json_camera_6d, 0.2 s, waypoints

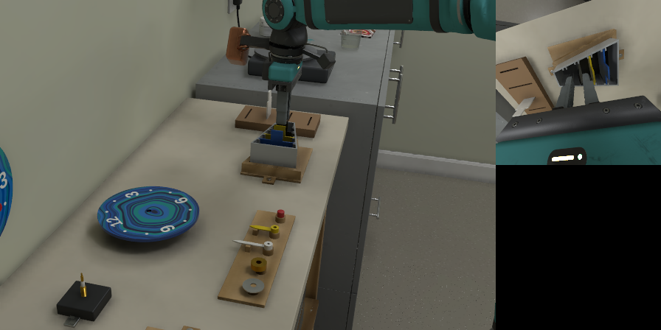R 73 -102 1228, -3 89 46, -26 44 -86, 18. Camera 568, 3 -89 -46
{"arm": {"position": [0.073, -0.102, 1.228], "rotation": [0.965, 0.148, -0.216, -0.260, 0.435, -0.862], "gripper": 0.018}}

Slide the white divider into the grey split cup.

{"arm": {"position": [0.069, -0.137, 1.245], "rotation": [0.898, 0.227, -0.377, -0.439, 0.399, -0.805], "gripper": 0.018}}
